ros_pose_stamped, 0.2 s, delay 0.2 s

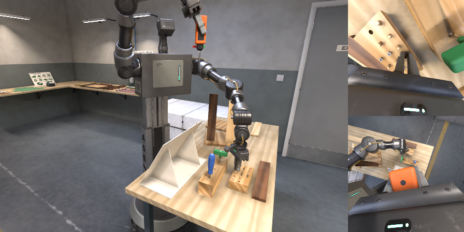R 541 -38 733, 20 38 -90, 88 -47 0, 42. L 618 176 62, 0 0 -100, -96 26 0, 10. Base. Camera 1259 -537 636, -85 44 -30, 46 89 1
right_pose: {position: {x: 0.5406, y: -0.0376, z: 0.7331}, orientation: {x: -0.837, y: -0.500, z: -0.190, w: 0.113}}
right_gripper: {position: 0.0418}
left_pose: {position: {x: 0.6178, y: 0.1758, z: 0.0618}, orientation: {x: 0.607, y: -0.795, z: 0.000, w: 0.001}}
left_gripper: {position: 0.0095}
base: {forward: 0.0000, left: 0.0000, turn_left: 0.000}

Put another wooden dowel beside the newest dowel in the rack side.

right_pose: {position: {x: 0.5400, y: -0.0375, z: 0.7341}, orientation: {x: -0.837, y: -0.500, z: -0.190, w: 0.113}}
right_gripper: {position: 0.0318}
left_pose: {position: {x: 0.6175, y: 0.1764, z: 0.0691}, orientation: {x: 0.607, y: -0.795, z: 0.000, w: 0.000}}
left_gripper: {position: 0.0000}
